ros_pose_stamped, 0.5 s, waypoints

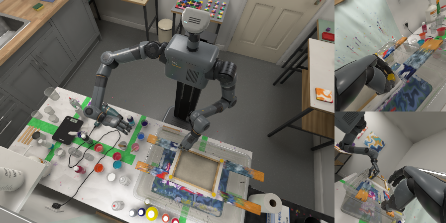R 539 -203 365, 0 63 -77, 1 77 63, 55, tips 17 11 124, 27 82 125, 6 83 125, -16 82 121. L 462 148 254, 7 -13 -99, -98 18 -10, 1, tips 16 -37 122, 25 -63 125, 6 -45 122, -14 -43 57. Base. Camera 804 178 1365, -42 -18 -89, -41 91 1
right_pose: {position: {x: 0.5392, y: -0.2027, z: 0.3652}, orientation: {x: 0.005, y: 0.942, z: 0.336, w: 0.000}}
right_gripper: {position: 0.0547}
right_thumb: {thumb_x: 0.0166, thumb_y: 0.0111, thumb_z: 0.1237}
right_index: {index_x: 0.0267, index_y: 0.0820, index_z: 0.1251}
right_middle: {middle_x: 0.0056, middle_y: 0.0826, middle_z: 0.1249}
right_ring: {ring_x: -0.0157, ring_y: 0.0820, ring_z: 0.1211}
left_pose: {position: {x: 0.4619, y: 0.1477, z: 0.2544}, orientation: {x: 0.635, y: -0.769, z: 0.074, w: 0.014}}
left_gripper: {position: 0.0009}
left_thumb: {thumb_x: 0.0160, thumb_y: -0.0366, thumb_z: 0.1220}
left_index: {index_x: 0.0249, index_y: -0.0630, index_z: 0.1254}
left_middle: {middle_x: 0.0056, middle_y: -0.0451, middle_z: 0.1219}
left_ring: {ring_x: -0.0135, ring_y: -0.0428, ring_z: 0.0568}
base: {forward: 0.0000, left: 0.0000, turn_left: 0.000}

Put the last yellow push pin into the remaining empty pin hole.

right_pose: {position: {x: 0.5392, y: -0.2026, z: 0.3657}, orientation: {x: 0.005, y: 0.942, z: 0.336, w: 0.000}}
right_thumb: {thumb_x: 0.0165, thumb_y: 0.0106, thumb_z: 0.1236}
right_index: {index_x: 0.0264, index_y: 0.0819, index_z: 0.1250}
right_middle: {middle_x: 0.0056, middle_y: 0.0828, middle_z: 0.1248}
left_pose: {position: {x: 0.4609, y: 0.1474, z: 0.2682}, orientation: {x: 0.635, y: -0.769, z: 0.074, w: 0.014}}
left_gripper: {position: 0.0259}
left_thumb: {thumb_x: 0.0164, thumb_y: -0.0222, thumb_z: 0.1229}
left_index: {index_x: 0.0261, index_y: -0.0755, index_z: 0.1242}
left_middle: {middle_x: 0.0056, middle_y: -0.0690, middle_z: 0.1227}
left_ring: {ring_x: -0.0135, ring_y: -0.0413, ring_z: 0.0618}
